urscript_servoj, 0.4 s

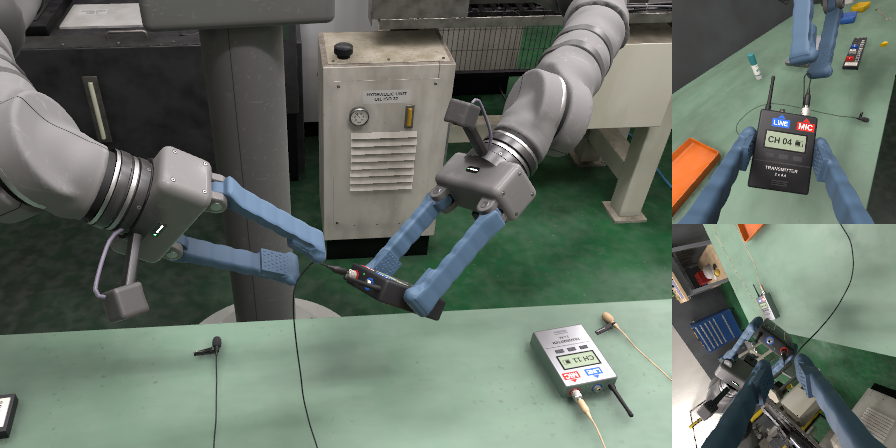R joints 82 12 -72 40 -83 92 3, 689 30 1041, -10 81 -58, -21 -58 -78, 26. L joints 69 49 -78 89 -78 33 -70, 689 131 990, 50 -74 -45, -86 -36 -36, 63. Camera 1151 -8 1447, -77 12 -62, 15 99 1
servoj([1.4242, 0.2153, -1.2579, 0.6991, -1.4399, 1.6071, 0.0523]) # right
rq_move(202) # right
servoj([1.2125, 0.8622, -1.3537, 1.5564, -1.3597, 0.5778, -1.2277]) # left
rq_move(126) # left

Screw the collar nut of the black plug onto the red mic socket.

servoj([1.4490, 0.2380, -1.2606, 0.7011, -1.4385, 1.6426, 0.0433]) # right
rq_move(173) # right
servoj([1.2130, 0.8629, -1.3537, 1.5579, -1.3602, 0.5772, -1.2264]) # left
rq_move(147) # left
